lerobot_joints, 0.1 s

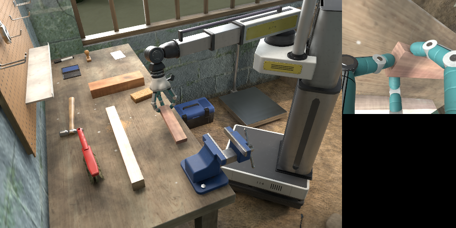R joints -49 134 144 15 -89 -86, 474 589 952, -19 18 -96, -69 68 26, 35, tips 0 -15 139, 30 9 145, -29 8 145. Torso joints 710. Camera -3 1488 1688, 35 -71 -61, -92 -40 -7
{"j1.pos": -49.2, "j2.pos": 134.2, "j3.pos": 144.1, "j4.pos": 15.2, "j5.pos": -89.0, "j6.pos": -86.5, "grip.pos": 24, "thumb_x.pos": 0.0, "thumb_y.pos": -14.8, "thumb_z.pos": 139.0, "index_x.pos": 29.7, "index_y.pos": 8.6, "index_z.pos": 144.7, "middle_x.pos": -29.3, "middle_y.pos": 8.3, "middle_z.pos": 144.8, "t1.pos": 710.0}

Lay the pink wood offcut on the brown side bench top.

{"j1.pos": -49.2, "j2.pos": 134.3, "j3.pos": 144.2, "j4.pos": 15.1, "j5.pos": -89.0, "j6.pos": -86.4, "grip.pos": 14, "thumb_x.pos": 0.0, "thumb_y.pos": -5.5, "thumb_z.pos": 134.4, "index_x.pos": -11.3, "index_y.pos": -3.4, "index_z.pos": 119.8, "middle_x.pos": 12.7, "middle_y.pos": -2.7, "middle_z.pos": 119.9, "t1.pos": 689.1}
